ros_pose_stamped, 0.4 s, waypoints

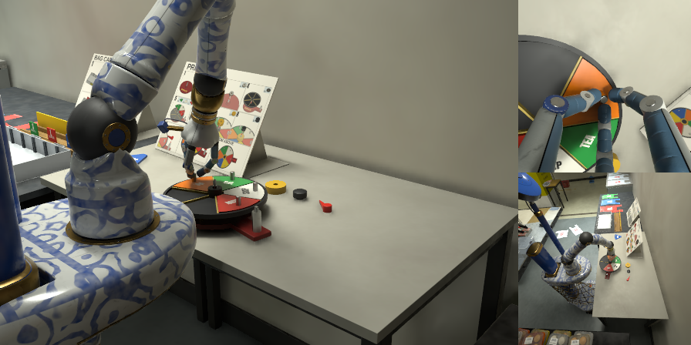R 444 236 83, 1 32 -95, 93 35 13, 13, tips 0 -14 147, 13 7 147, -13 7 147. Base. Camera -428 -812 576, 68 64 -35, 68 -73 -2
pose: {position: {x: 0.4439, y: 0.2360, z: 0.0828}, orientation: {x: -0.551, y: -0.818, z: -0.137, w: 0.087}}
gripper: {position: 0.0127}
thumb: {thumb_x: 0.0000, thumb_y: -0.0135, thumb_z: 0.1465}
index: {index_x: 0.0126, index_y: 0.0072, index_z: 0.1467}
middle: {middle_x: -0.0131, middle_y: 0.0074, middle_z: 0.1468}
base: {forward: 0.0000, left: 0.0000, turn_left: 0.000}

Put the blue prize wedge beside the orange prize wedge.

pose: {position: {x: 0.4530, y: 0.2988, z: 0.1013}, orientation: {x: -0.366, y: -0.916, z: -0.161, w: 0.024}}
gripper: {position: 0.0256}
thumb: {thumb_x: 0.0000, thumb_y: -0.0205, thumb_z: 0.1465}
index: {index_x: 0.0186, index_y: 0.0102, index_z: 0.1467}
middle: {middle_x: -0.0181, middle_y: 0.0104, middle_z: 0.1468}
base: {forward: 0.0001, left: 0.0000, turn_left: 0.000}
